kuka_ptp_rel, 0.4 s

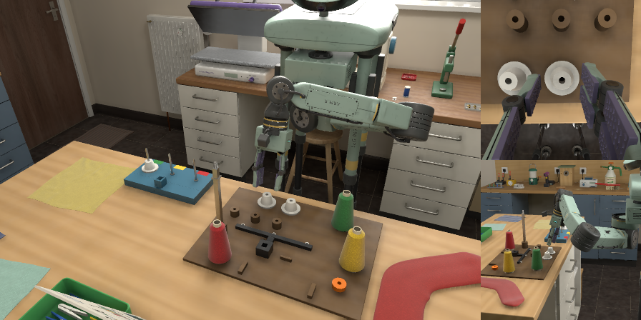R joints -68 102 59 132 77 97 -66, 603 -10 980, 31 -1 -95, -3 -100 0, 44. Torso joints 602. Base. Camera 1388 294 1576, -76 -37 -53, -42 91 -3

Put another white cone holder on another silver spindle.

PTP_REL {A1 -0.16, A2 -0.45, A3 0.74, A4 0.69, A5 0.71, A6 -0.44, A7 -0.25}
